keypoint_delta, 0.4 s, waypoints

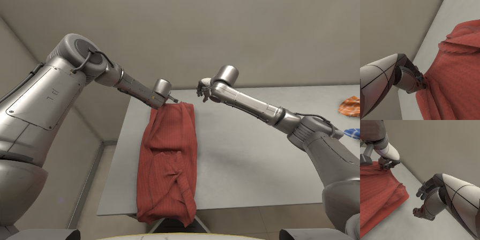R 124 485 593, -4 100 9, -35 -10 93, 33, tips 15 26 134, 25 75 135, 7 75 135, -11 75 131. L -112 583 656, -34 94 8, -25 0 -97, 0, tips 17 -41 135, 23 -56 136, 7 -56 136, -11 -52 131. Base. Head 0 49. Camera 1448, 0 75 66, 100 0 0

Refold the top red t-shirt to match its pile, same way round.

R500500500502501496498500505t500500500m500500499r500500500 L500501500489499459510499542t497521499i502475500m499476499r500471500 B500500500 E500500
